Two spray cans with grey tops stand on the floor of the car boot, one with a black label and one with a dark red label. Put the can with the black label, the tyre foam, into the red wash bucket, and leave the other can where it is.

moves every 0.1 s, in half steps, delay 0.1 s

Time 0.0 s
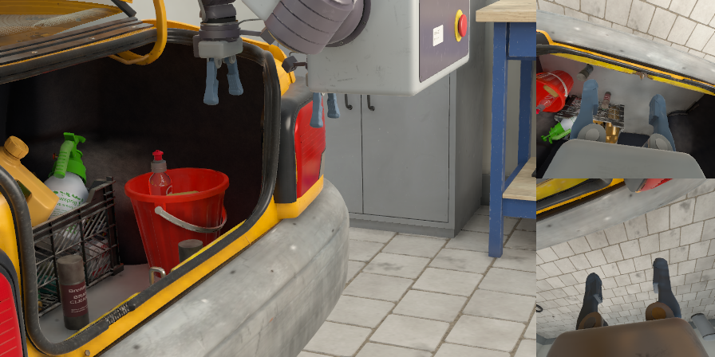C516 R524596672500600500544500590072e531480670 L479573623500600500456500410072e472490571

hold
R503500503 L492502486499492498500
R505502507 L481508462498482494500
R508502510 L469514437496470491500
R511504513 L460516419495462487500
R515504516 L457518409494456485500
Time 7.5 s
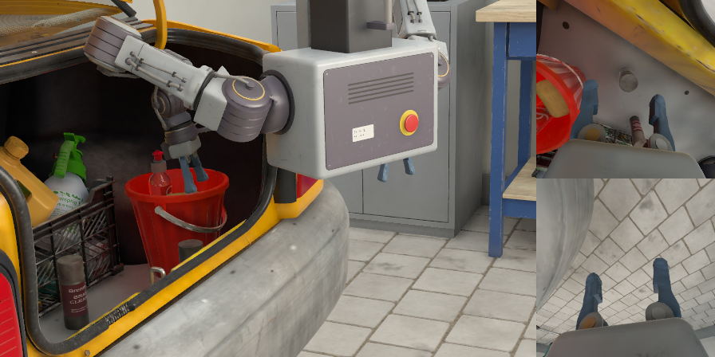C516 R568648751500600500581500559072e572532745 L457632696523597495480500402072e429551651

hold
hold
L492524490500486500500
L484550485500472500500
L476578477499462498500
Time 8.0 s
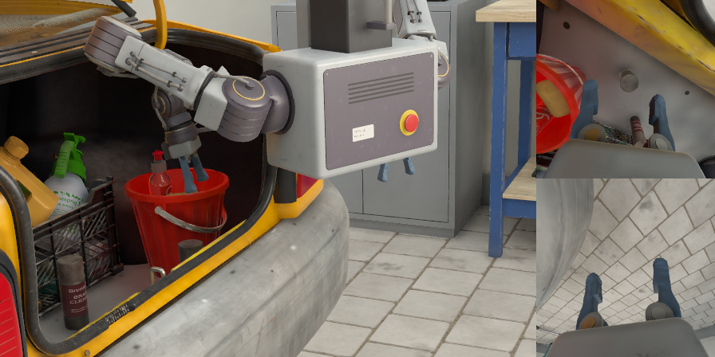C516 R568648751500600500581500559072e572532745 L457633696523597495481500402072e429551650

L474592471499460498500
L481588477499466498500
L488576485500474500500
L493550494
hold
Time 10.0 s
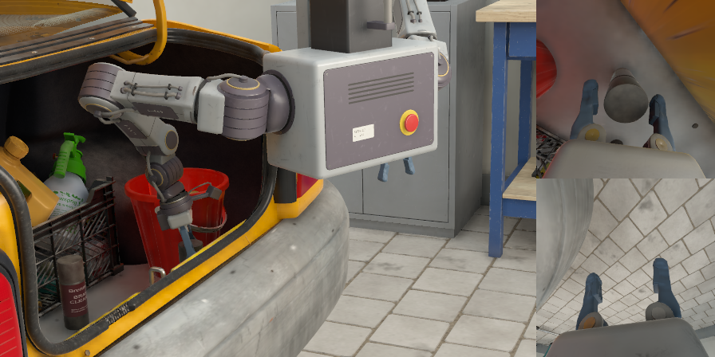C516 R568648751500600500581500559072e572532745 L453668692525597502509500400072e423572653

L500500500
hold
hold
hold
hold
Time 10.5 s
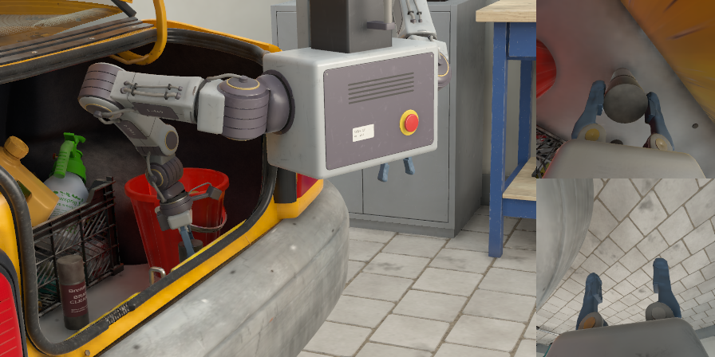C516 R568648751500600500581500559072e572532745 L453668692525597502509500400054e423572653

hold
hold
L500496500500498500500
L501472502500488500500
L500444504500476500500e494476468
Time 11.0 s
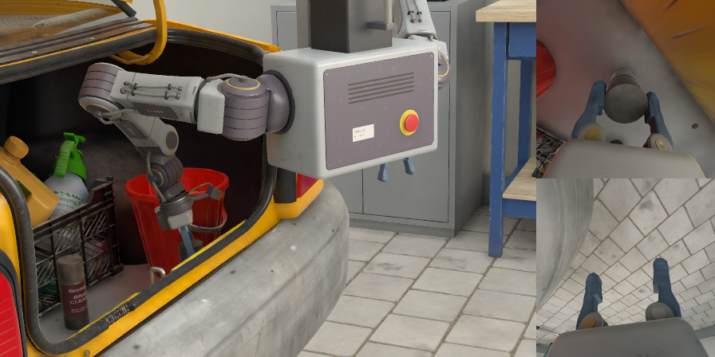C516 R568648751500600500581500559072e572532745 L453668692525597503509500400052e423572653

L500412511500464500500
L499392515500456500500
L500380523500452500500
L500376532500450500500
L502376538500450500500
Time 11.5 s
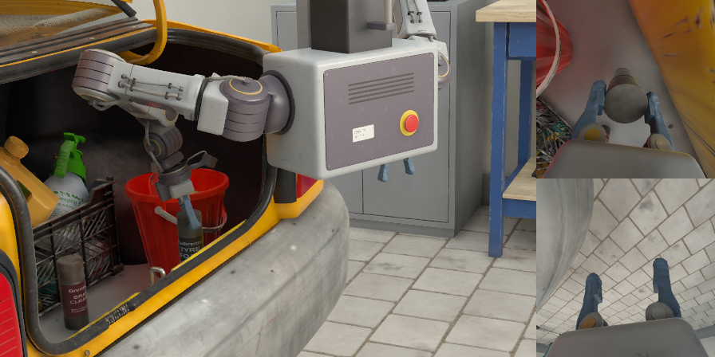C516 R568648751500600500581500559072e572532745 L453649695523597509535500406052e423564646

L500376545500450500500
L502380549500450500500
L500384556502450499500
L499390560502450499500e523456515
L499398565502452499500
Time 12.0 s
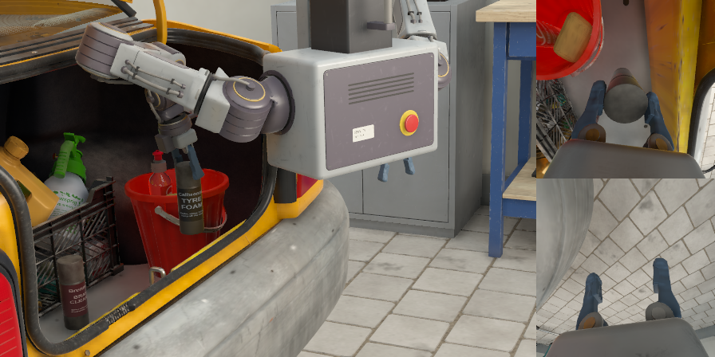C516 R568648751500600500581500559072e572532745 L453625704519597516565500424052e426552643

L496410568500450500500
L495420570500450500500
L494434573501450502500
L493448576503452501500
L490468579503452501500
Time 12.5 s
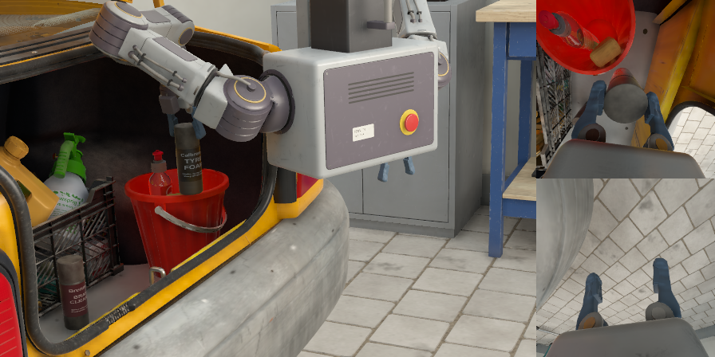C516 R568648751500600500581500559072e572532745 L452608718512597521587500451052e432544650

L486484580502452499500
L484502577500452500500
L484516570500458500500
L489516549501470502500
L493512526
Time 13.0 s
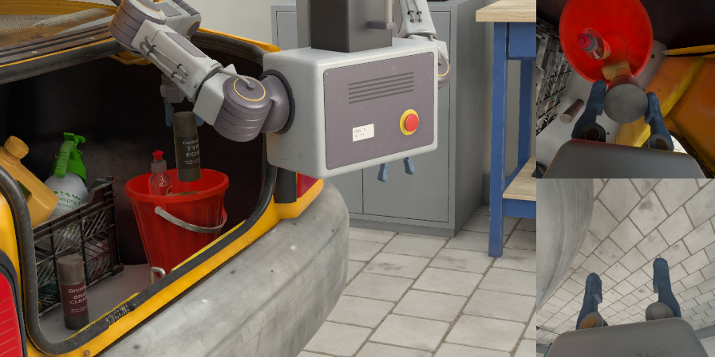C516 R568648751500600500581500559072e572532745 L449607733505597524598499482052e439543662

hold
hold
hold
hold
L503508525
L506522549499500498500
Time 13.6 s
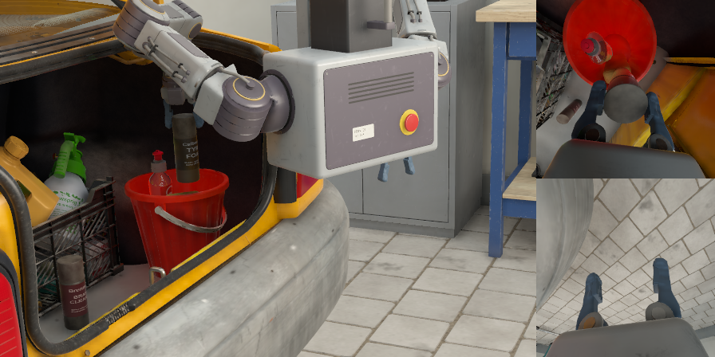C516 R568648751500600500581500559072e572532745 L449608735503597525599500486052e440544665

L509542574
L511560586
L508580583
L506594573
L502606557
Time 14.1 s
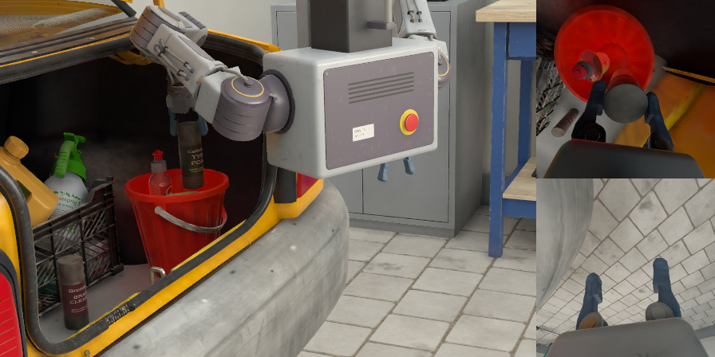C516 R568648751500600500581500559072e572532745 L450617748504597524599499486052e447551678

L500610545
L498612533
L496608523
L495602515
L497596508498502501500
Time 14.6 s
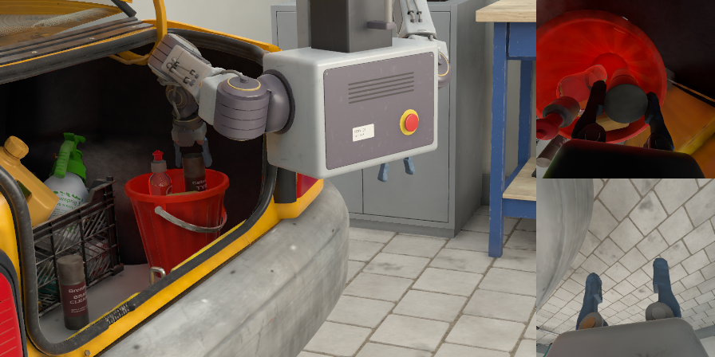C516 R568648751500600500581500559072e572532745 L450639757504597524599499486052e452566688

L495588504
L497580503
L496570501
L498562501
L498552501
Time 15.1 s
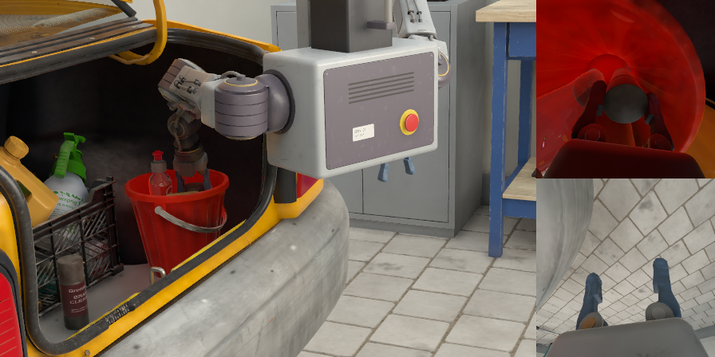C516 R568648751500600500581500559072e572532745 L449656758504597523599499485052e455578692

L498544501
L500536500
L500530500
L500518500
hold
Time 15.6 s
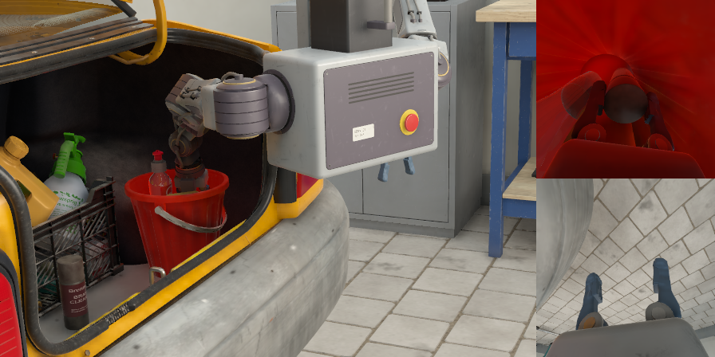C516 R568648751500600500581500559072e572532745 L449666758504597524599499485052e458586693

hold
hold
L500504500501500502514
L500500500
L500482500
L498456501
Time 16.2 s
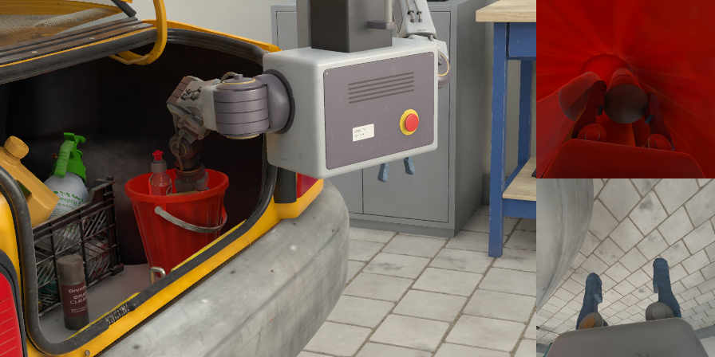C516 R568648751500600500581500559072e572532745 L449667758504597524599500485053e459586693

L500420500
L502394499
L504376494
L506366489500500500506
L508362482
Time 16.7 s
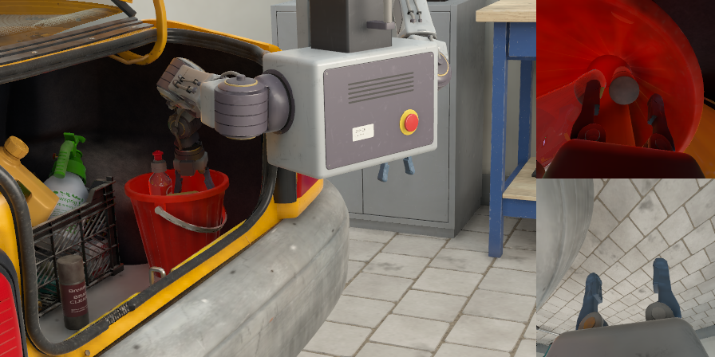C516 R568648751500600500581500559072e572532745 L449652758503597524599500485066e454575691

L506360472
L503364458497500499500
L502370444
L497384426
L494398410
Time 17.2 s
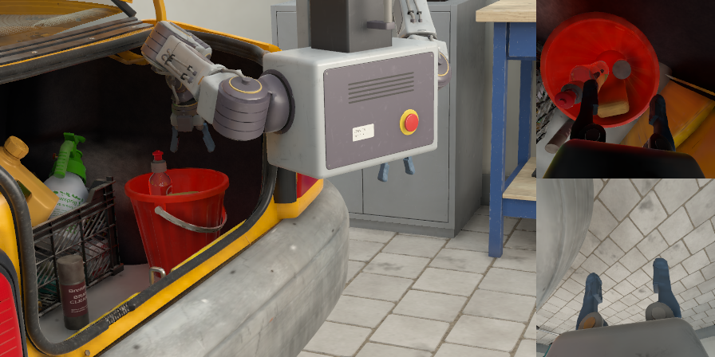C516 R568648751500600500581500559072e572532745 L450624752503597525599501485072e449556683

L492424407
L491446414
L492470441
hold
hold
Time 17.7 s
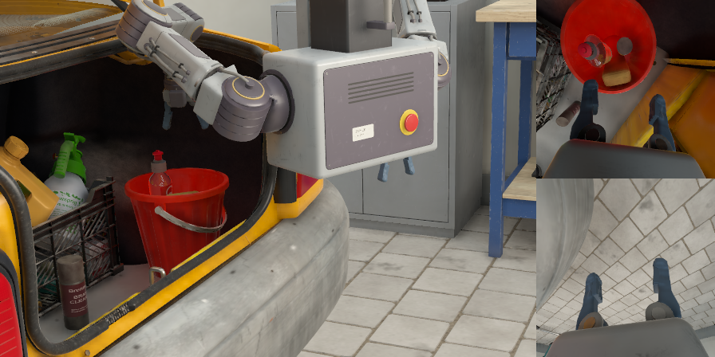C516 R568648751500600500581500559072e572532745 L449609736503597525599501485072e440545667

hold
hold
hold
hold
hold
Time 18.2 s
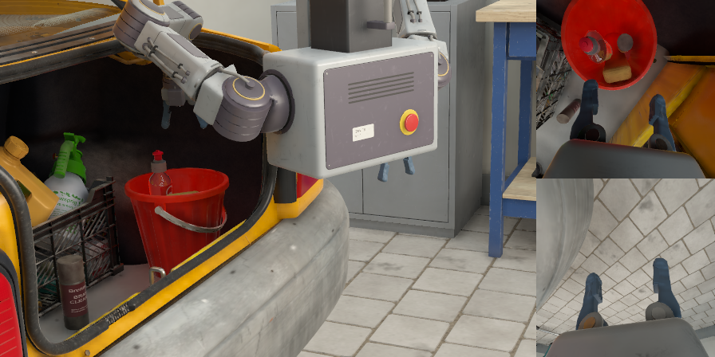C516 R568648751500600500581500559072e572532745 L449609735503597524599500485072e440545666

hold
hold
hold
hold
hold
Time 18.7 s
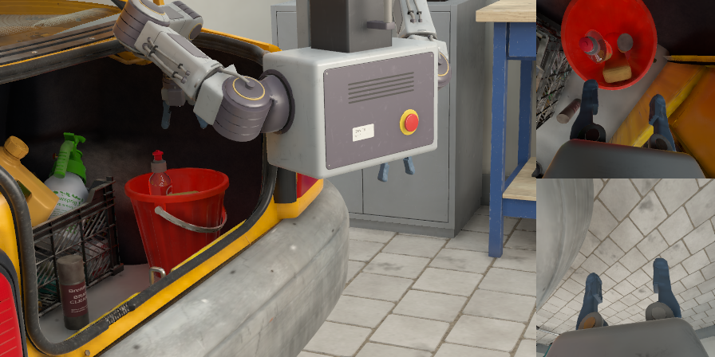C516 R568648751500600500581500559072e572532745 L449609735503597524599500485072e440545666

done
